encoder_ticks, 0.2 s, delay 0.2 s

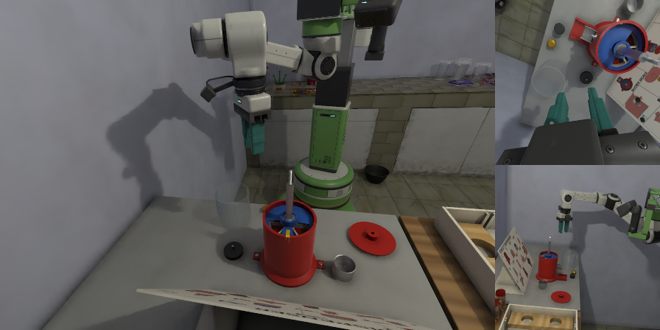R joints 41 106 -93 74 -74 92 71, 885 -7 307, 0 0 -100, 62 79 0, 32. Torso joints 407. Base. Camera 1301 224 536, -73 -45 -51, -48 87 -7
2518,3256,993,2888,1209,3095,2851,32,407,0,0,2048

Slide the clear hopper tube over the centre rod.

2657,3205,964,2998,1163,3033,2845,32,407,0,0,2048
